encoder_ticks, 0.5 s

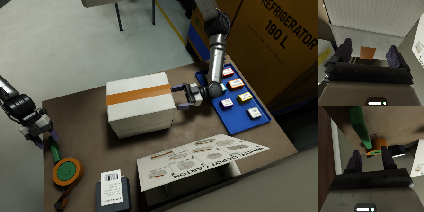R joints 16 71 -53 100 43 -25 34, 456 -444 92, 59 16 -79, -20 98 5, 51. L joints 26 35 -53 73 143 -69 -112, 448 132 125, -12 -99 0, 99 -12 0, 90. Torso joints 481. Base. Camera 820 -102 808, -46 18 -87, 33 94 2
2234,2854,1443,3182,2532,1764,2429,51,2348,2448,1444,2881,3680,1263,776,90,481,0,0,2048

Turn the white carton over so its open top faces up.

2322,2857,1387,3263,2892,1673,2262,40,2348,2448,1444,2881,3681,1263,776,90,481,0,0,2048
